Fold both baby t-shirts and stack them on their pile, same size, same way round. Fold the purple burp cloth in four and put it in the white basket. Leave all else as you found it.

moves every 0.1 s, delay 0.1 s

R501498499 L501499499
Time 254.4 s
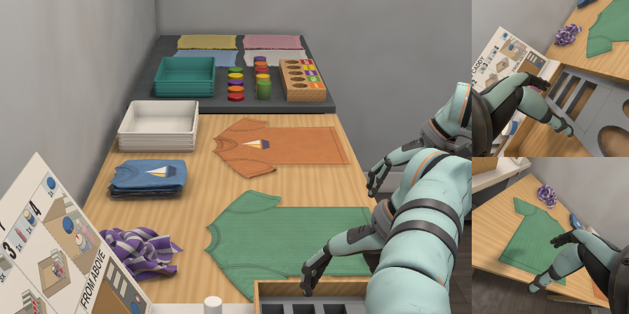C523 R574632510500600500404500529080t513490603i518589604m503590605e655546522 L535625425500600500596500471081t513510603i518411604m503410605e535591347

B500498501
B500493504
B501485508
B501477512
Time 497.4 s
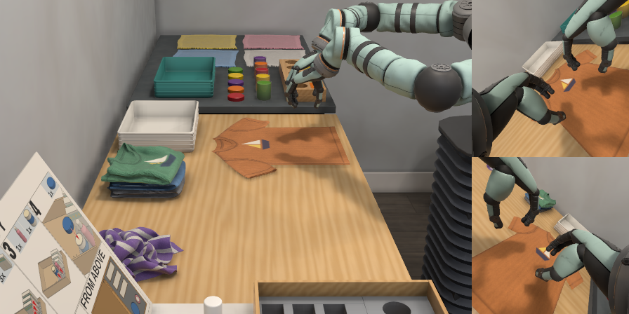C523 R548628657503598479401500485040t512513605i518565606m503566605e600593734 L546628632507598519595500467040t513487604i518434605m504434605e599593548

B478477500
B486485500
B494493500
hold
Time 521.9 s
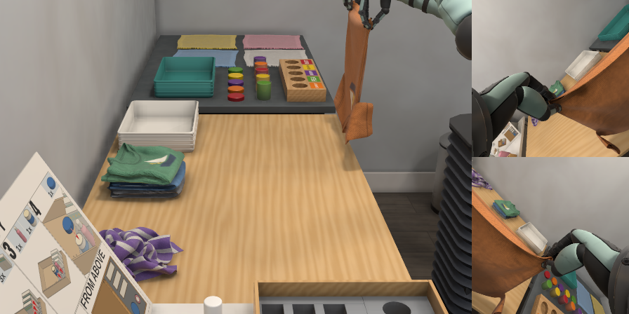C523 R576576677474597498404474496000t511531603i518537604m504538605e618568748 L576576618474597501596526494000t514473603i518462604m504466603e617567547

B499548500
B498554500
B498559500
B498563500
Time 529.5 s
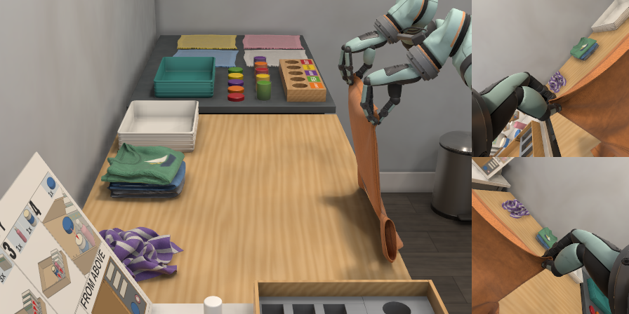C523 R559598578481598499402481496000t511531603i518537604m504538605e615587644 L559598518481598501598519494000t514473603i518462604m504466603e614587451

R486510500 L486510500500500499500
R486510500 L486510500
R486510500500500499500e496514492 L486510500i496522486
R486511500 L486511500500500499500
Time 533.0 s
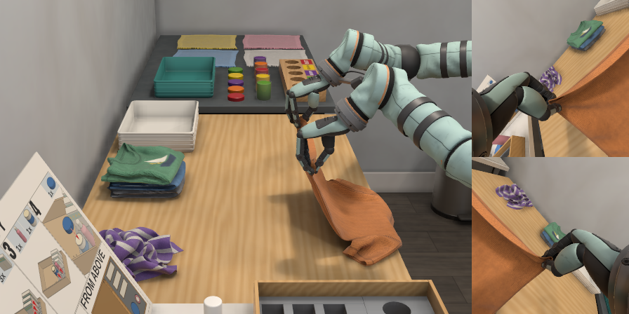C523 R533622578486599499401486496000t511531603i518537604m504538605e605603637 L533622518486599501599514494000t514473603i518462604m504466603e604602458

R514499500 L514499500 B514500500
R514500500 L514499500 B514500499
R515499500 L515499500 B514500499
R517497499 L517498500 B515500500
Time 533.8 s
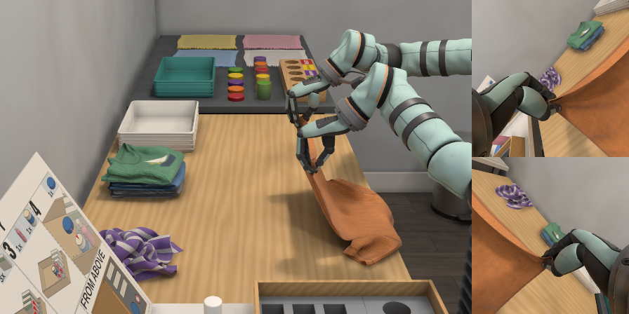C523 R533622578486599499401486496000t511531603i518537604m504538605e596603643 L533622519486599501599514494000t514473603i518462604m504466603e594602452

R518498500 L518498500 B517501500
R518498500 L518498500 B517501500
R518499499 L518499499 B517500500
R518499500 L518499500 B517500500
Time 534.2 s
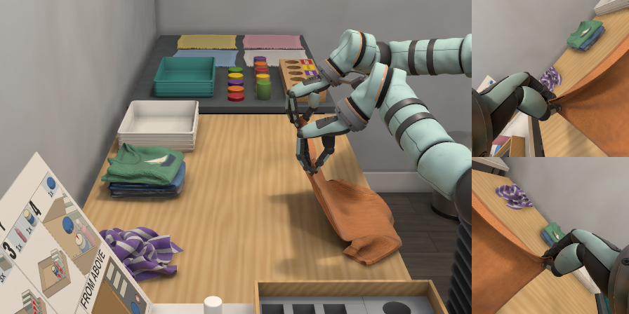C523 R533622577486599499401486496000t511531603i518537604m504538605e590603645 L533622518486599501599514494000t514473603i518462604m504466603e588601449

R518498500 L518498501 B517500499
R517498500 L517498500 B516500499
R517498500 L517498500 B516500500
R517498500 L517498500 B516500500
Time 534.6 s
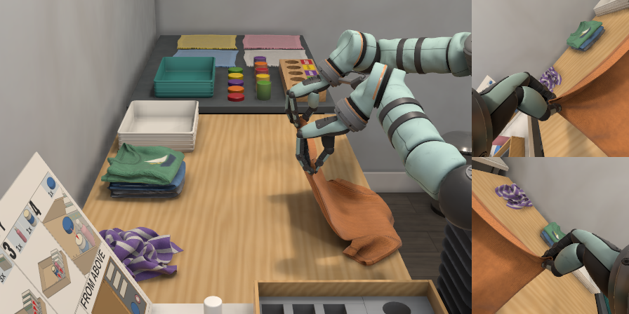C523 R533622578486599499401486496000t511531603i518537604m504538605e584602648 L533622519486599501599514494000t514473603i518462604m504466603e582601447

R516498499 L516498499 B516500500
R516499500 L516499500 B515500500
R515499500 L516499500 B514500500
R515498500 L515498500 B514500500
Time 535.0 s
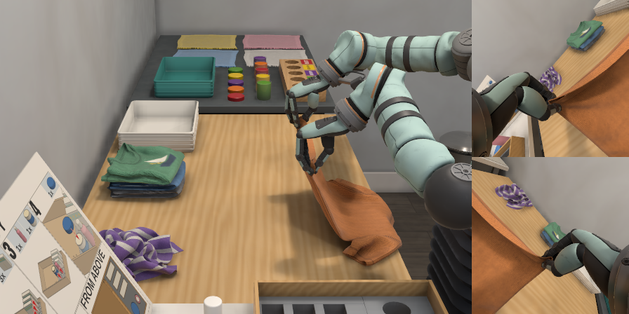C523 R533622578486599499401486496000t511531603i518537604m504538605e578600650 L533622519486599501599514494000t514473603i518462604m504466603e576599445

R514498500 L514498500 B513500500
R513498500 L513498500e501501500 B512500500
R512498500 L512498500 B511500500
R512498499 L512498500 B511500500
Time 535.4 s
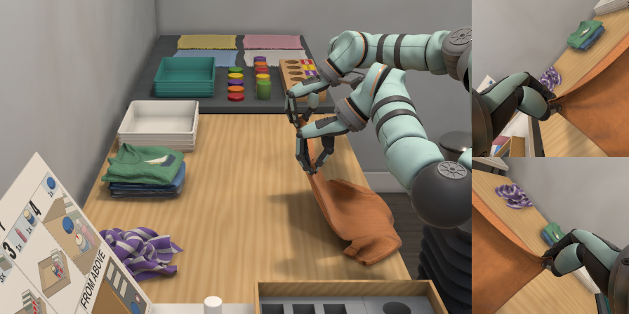C523 R533622578486599499401486496000t511531603i518537604m504537605e573599651 L532622518486599501599514494000t514473603i518462604m504466603e571598444

R511499499 L511499500 B510500499
R509499500 L509499500 B508500499
R508498500 L508498500 B507500500
R509497500 L508497500 B507500500
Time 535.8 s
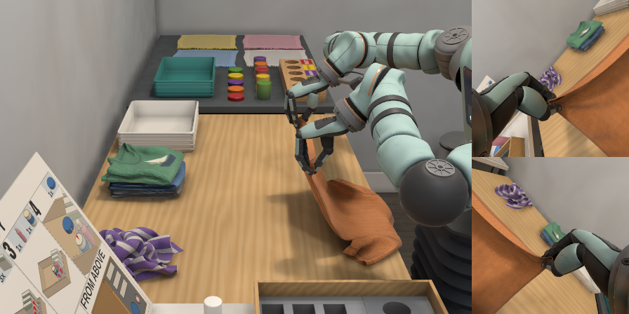C523 R533622578486599499401486496000t511531603i518537604m504537605e570597652 L532622519486599501599514494000t514473603i518462604m504466603e567597443

R507498500 L507498500 B506500500
R504499500 L505499500 B504500500
R504499500 L504499500 B503500500
R504498500 L504498501
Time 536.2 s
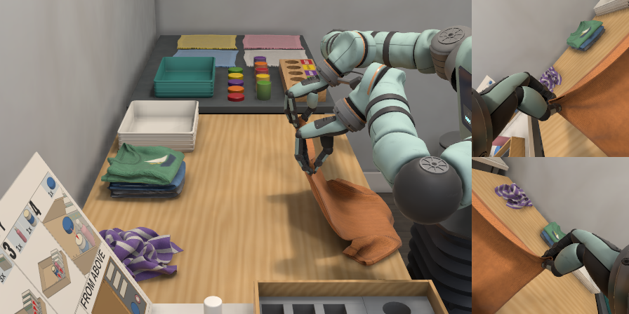C523 R532622578486599499401486496000t511531603i518537604m504537605e567596652 L532622518486599501599514494000t514473603i518462604m504466603e565596443

hold
L502498500
hold
hold
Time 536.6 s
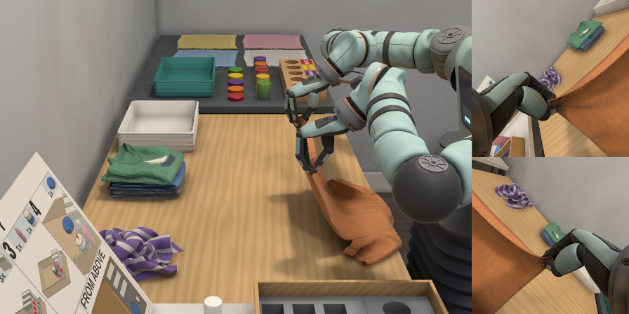C523 R533622578486599499401486496000t511531603i518537604m504537605e567596652 L532622519486599501599514494000t514473603i518462604m504466603e564596443

hold
hold
R494504500500500499500 L494504500500500499500
R487510500 L487511500
R484513500500500499500 L483513499500500499500
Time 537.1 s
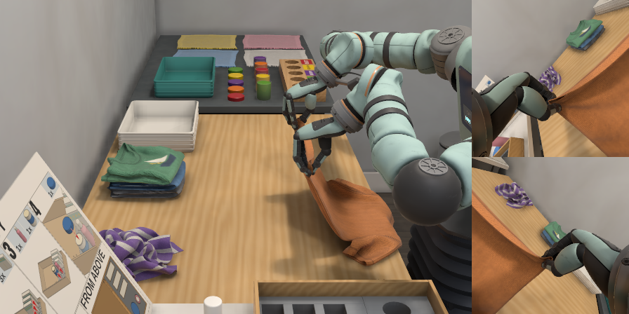C523 R531624578487599499401487496000t511531603i518537604m504537605e567597652 L530623519487599501599513494000t514473603i518462604m504466603e564597443

R483513499500500499500 L483513499500500498500
R484513499500500499500 L484513500
R485512500500500499500 L485513500500499499500
R485512500500500499500 L485512499500499499500
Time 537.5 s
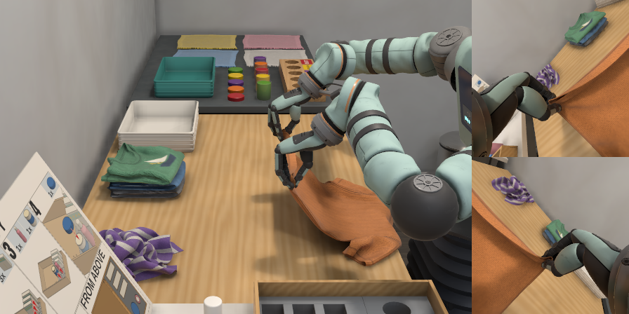C523 R523630578489599500401489496000t511531603i518537604m504538605e567603651 L522630518490599501599510494000t514473603i518462604m504466603e565603444

R484512500500500498500 L484512499500500499500
R484513499500500498500 L484513500500500498500
R484514499500500498500 L484514500500500498500
R484514500500500498500 L484514500500500498500
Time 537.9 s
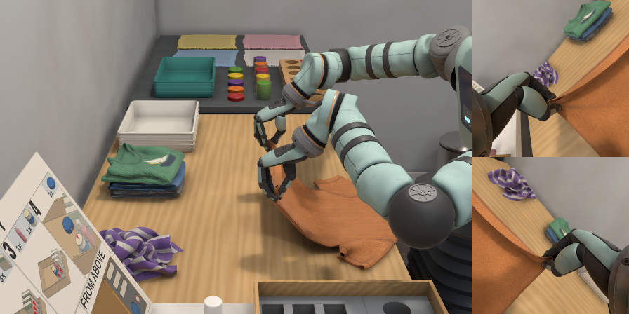C523 R516636578493600500400493496000t511531603i518537604m504538605e567608649 L515637518493600500600507494000t514473603i518462604m504466603e564607446

R484514500500500498500 L484513500500500498500
R484514500500500498500 L484513500500500497500
R484513500500500498500 L484514500500500497500
R484513500500500497500 L484514500500500498500
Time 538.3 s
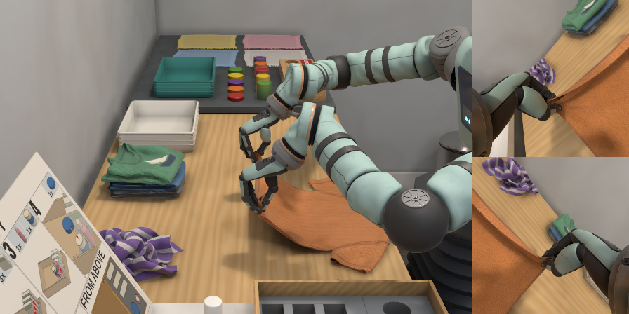C523 R508643578497600500400497496000t511531603i518537604m504538605e566612646 L508643518498600500600502494000t514473603i518462604m504466603e564611449

R485514500500500497500 L484514500500500498500
R485513500500500498500 L485513500500500498500
R485513500500500498500 L486513500500500498500
R486513500500500498500 L486513500500500498500
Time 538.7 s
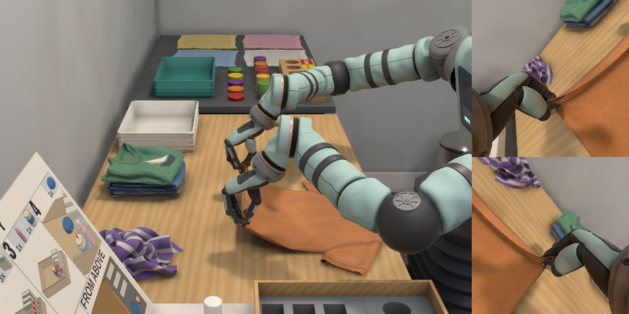C523 R501650578502600500400502496000t511531603i518537604m504538605e565614642 L500650518502600500600498494000t514473603i518462604m504466603e562614453

R486513500500500498500 L486513500500500497500
R486513500501500497500 L486513500500500497500
R486512500501500497500 L486513500500500498500
R488510500500500498500 L488510500500500498500
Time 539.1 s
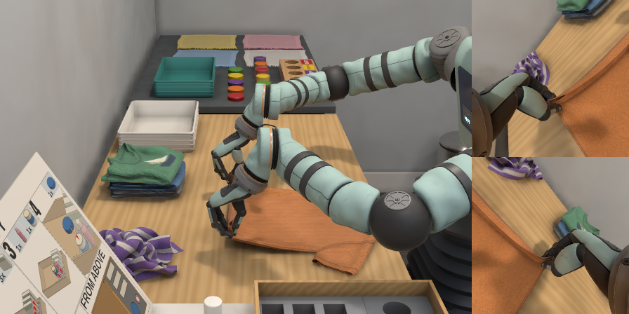C523 R494657578507600501400507496000t511531603i518537604m504538605e563616637 L494657519507600500600493494000t514473603i518462604m504466603e561616457

R489508500500500499500 L489507500500500498500
R490507500500500498500 L490506500500500498500
R491506500 L491506500
R495503500 L495503500
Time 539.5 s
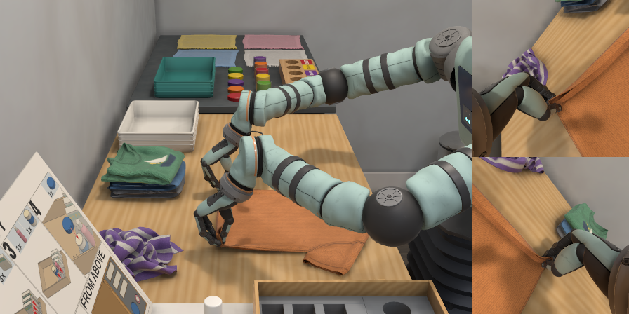C523 R489661578510599500401510496000t511531603i518537604m504538605e561617633 L488661519510599500599490494000t514473603i518462604m504466603e559616462

R499499500500500500500 L499500500500500500500
hold
R502498500
hold
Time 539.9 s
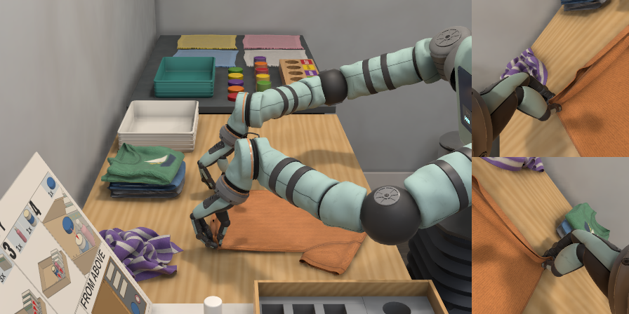C523 R488662578510599500401510496000t511531603i518537604m504538605e560617631 L487662519510599500599490494000t514473603i518462604m504466603e559617464

hold
hold
R499499500500500504500t506526487i497482489m501490493 L500499500500500504500t503473487i497519488m501505496
R498499499500500508500t504518494i498492495m500497496 L498499501500500508500t501481494i498509495m500498499
R498498499499500512500t503501501i500512503m500512501 L498498501500500512500t499496500i500491500m500488501
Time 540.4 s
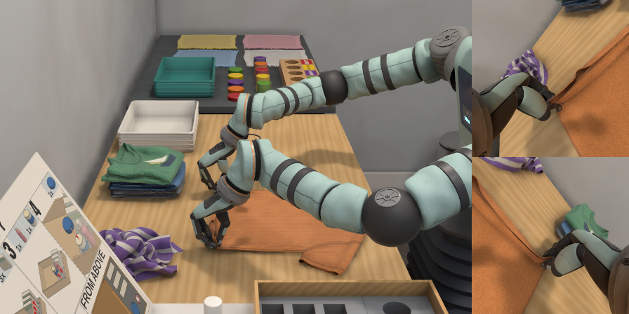C523 R487662578506600500400507496000t511531603i518537604m504538605e561617632 L487662519506600500600494494000t514473603i518462604m504466603e559617463

R499497499499500515500t502501502i500508501m500508500 L499497500501500515500t499497501i500491501m500487502
R500497499499500516500t502494502i499513501m501512500 L500497500501500516500t498504502i499486501m500485502
R500497500499500516500t502496502i499507500m501504500 L500496500501500516500t499503502i498491501m500491502
R499496500499500516500t501493500i499508500m500507500 L499495500501500516500t499507501i499491500m500491501
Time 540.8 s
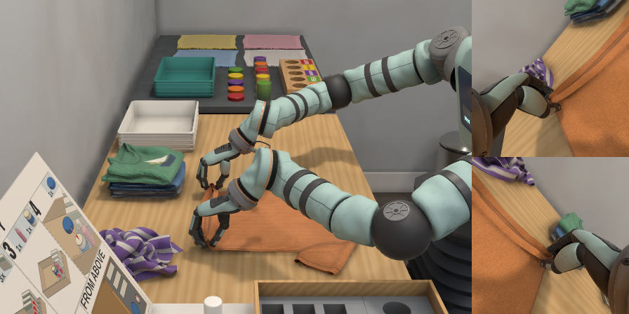C523 R485661577485599499401485496006t512530604i518549605m503549605e564621635 L485662519485599501599515494009t513472604i519450605m504451605e562621459

R499495500499500516500t500490500i500510500m500510500 L498496500501500516500t500510500i499490500m500489500
R498496500500500514500t500489500i500510500m500511500 L498496500501500514500i500492500
R501500499500500498500 L499498499500500500500
R501500498 L499498498t500503500
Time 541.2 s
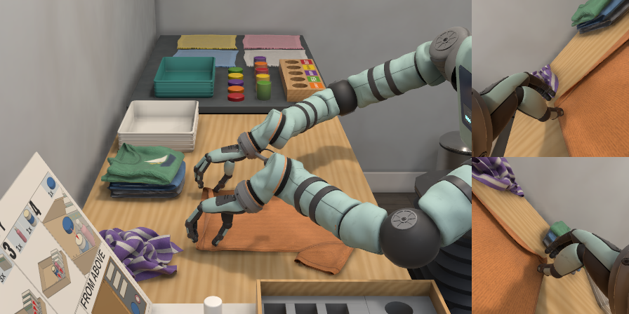C523 R484660578466594498406466496027t513520605i518560605m503560605e568626638 L484660519472596501596528494029t513481605i517439605m504440605e565624457

hold
hold
hold
R504490496502496495500t500501500i500499500m500499500 L500493498500504495500t500498500i500502500m500502500
R508481494503491490500 L501486498499509490500
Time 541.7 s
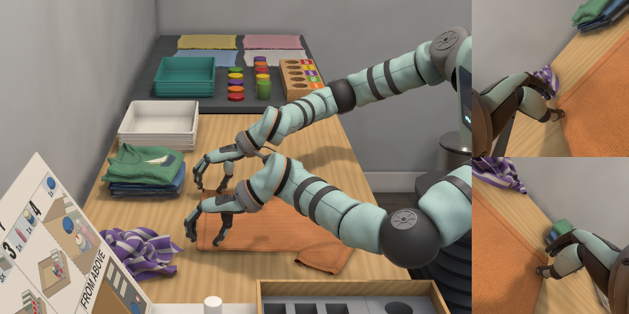C523 R485660578471596498404471496032t513517605i518562605m504562605e567625637 L484660519472596501596528494032t513483605i518438605m504439605e565624457

R510477494502489488500 L501483499499511488500
R512478494502489488500 L502483500499511489500i500502500m500501500
R517484488502487492500 L503486500498511493500t500499500m500501500
R522490481501485496500 L502491499498512496500
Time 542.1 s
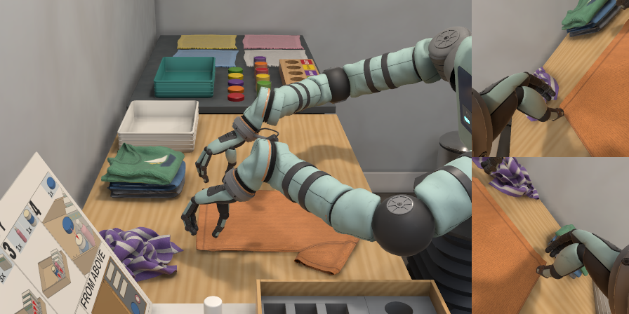C523 R489653575488599499403488481030t513518605i518561605m504561605e564617639 L484654519488599503597513480028t513481605i517441605m504441605e561616456

R524493477501484497500 L501494499499512497500
R524494477501484497500 L500495499500512498500
R524495477501484498500 L500496499499513498500
R524494477501483498500e496494496 L501495500499513498500
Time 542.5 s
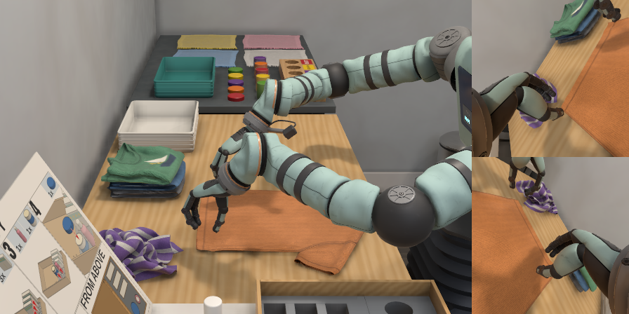C523 R498650566493600499409493458030t513518605i518561605m504561605e563615639 L485652518493600502592507462026t513480605i517442605m504441605e561612455

R524494478501483497500 L501495500499512498500
R524494478501484497500 L501495499499512498500
R524494477501484498500 L501495499499513498500
R524494477501484498500 L501495499499512498500
